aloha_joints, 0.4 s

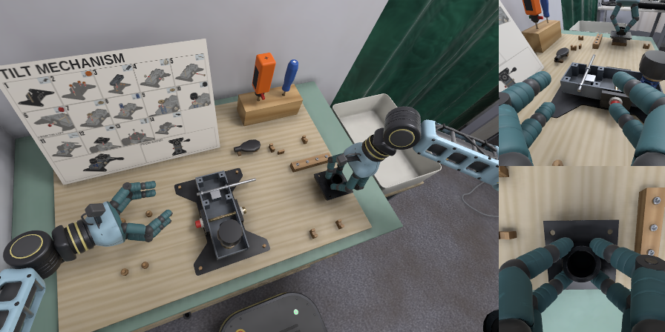R joints 64 62 -70 111 88 -80 46, 443 -208 73, 0 26 -97, 100 0 0, 15, tips 19 -16 130, 19 15 130, -19 15 130, -19 -16 130. L joints 38 72 -56 87 161 -61 -13, 492 247 125, 24 -94 -22, -97 -25 -1, 59, tips 19 38 131, 19 -38 131, -19 -37 132, -19 38 131. Torso joints 640. Base. Camera 253 182 692, 42 -25 -87, -33 -94 11
[0.664, 1.253, -0.985, 1.511, 2.807, -1.065, -0.235, 0.53, 0.019, 0.038, 0.131, 0.019, -0.038, 0.131, -0.019, -0.037, 0.132, -0.019, 0.038, 0.131, 1.112, 1.086, -1.226, 1.935, 1.528, -1.393, 0.799, 0.13, 0.019, -0.016, 0.130, 0.019, 0.015, 0.130, -0.019, 0.015, 0.130, -0.019, -0.016, 0.130, 0.640, 0.000, 0.000, 0.000]

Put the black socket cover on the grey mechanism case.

[0.663, 1.253, -0.985, 1.511, 2.808, -1.066, -0.236, 0.53, 0.019, 0.038, 0.131, 0.019, -0.038, 0.131, -0.019, -0.038, 0.132, -0.019, 0.038, 0.132, 1.154, 1.054, -1.204, 1.941, 1.550, -1.446, 0.841, 0.00, 0.019, -0.006, 0.126, 0.019, 0.000, 0.123, -0.019, 0.001, 0.124, -0.019, 0.000, 0.123, 0.640, 0.000, 0.000, 0.000]
